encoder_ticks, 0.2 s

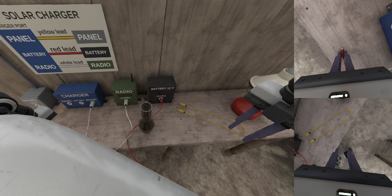R joints 119 50 -108 119 -71 86 -75, 381 -201 177, 0 0 -100, -63 -78 0, 37. L joints 69 134 -101 136 -99 62 -82, 123 483 16, 0 0 -100, 100 9 0, 14. Torso joints 329. Base. Camera 141 31 495, 60 26 -76, 40 -92 0
3403,2614,821,3403,1235,3023,1192,37,2839,3572,894,3598,917,2750,1117,14,329,0,0,2048

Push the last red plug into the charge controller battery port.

3402,2613,820,3402,1235,3023,1192,37,2840,3561,964,3598,965,2798,1014,0,330,0,0,2048
